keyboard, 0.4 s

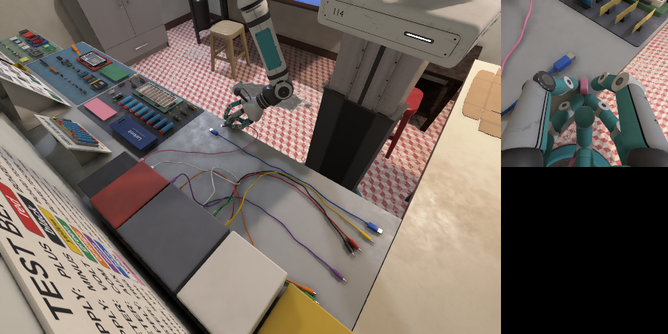R -99 657 713, -80 60 -7, 42 64 64, 22, tips 0 -29 147, 27 -9 146, 5 5 145, 12 -17 93, -7 -4 145. Base. Camera 669, -2 80 60, 100 3 0

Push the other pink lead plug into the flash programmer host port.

> r9 x1
